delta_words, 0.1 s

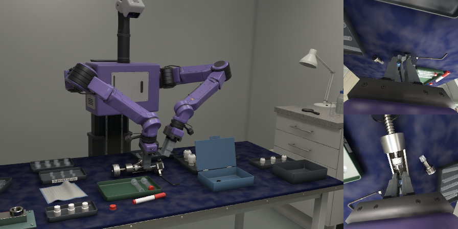R -96 542 1557, -9 97 22, -41 -24 88, 13. L -12 496 1598, -37 91 -17, 41 0 -91, 25. Base. Camera 581, 1 20 98, 100 -4 0

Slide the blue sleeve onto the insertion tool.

R left 1 down 2 away 1 tipaway 0 close 3 L right 0 B500500500
